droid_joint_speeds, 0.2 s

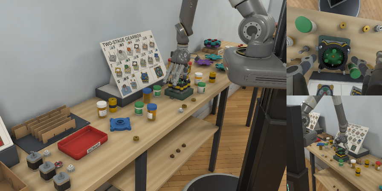R joints 30 35 -13 131 24 21 -138, 350 -251 93, 0 3 -100, 44 90 3, 110, tips 0 -68 176, 30 123 158, 0 65 178, -30 123 159. Torso joints 893. Base. Camera 363 1117 647, 13 -89 -44, -99 -15 1

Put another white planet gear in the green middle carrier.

[-0.23, -0.21, -0.14, 0.07, -0.18, 0.18, 0.12, 0.34, 0.000, 0.017, 0.002, 0.000, -0.009, 0.012, 0.000, -0.037, 0.003, 0.000, -0.007, 0.007, 0.000, 0.000, 0.000, 0.00]
